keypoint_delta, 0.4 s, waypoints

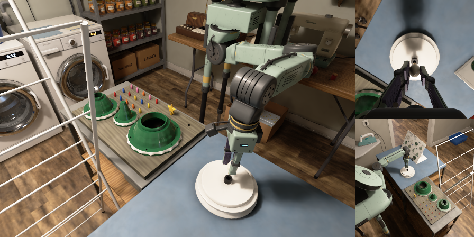R 153 465 369, 0 100 0, -6 0 -100, 23. Base. Camera 591, 0 63 77, 100 -1 0

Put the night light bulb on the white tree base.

R499526500500500495501500507 B500500500
